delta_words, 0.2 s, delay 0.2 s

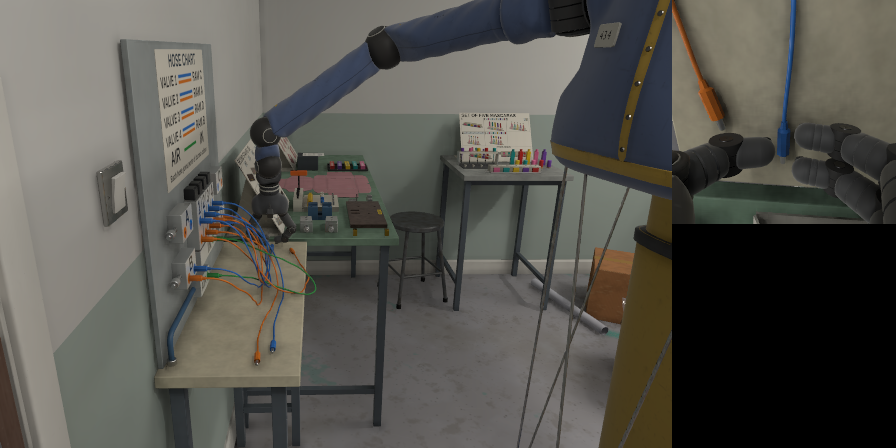R -198 579 1535, -1 98 17, -100 0 -6, 14, tips 0 -19 159, 15 17 160, -15 18 160. Base. Camera 606, 0 32 95, 100 -1 0

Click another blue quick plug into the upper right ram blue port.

R left 1 down 9 ccw 2 close 1t500501500i500500500m500501500
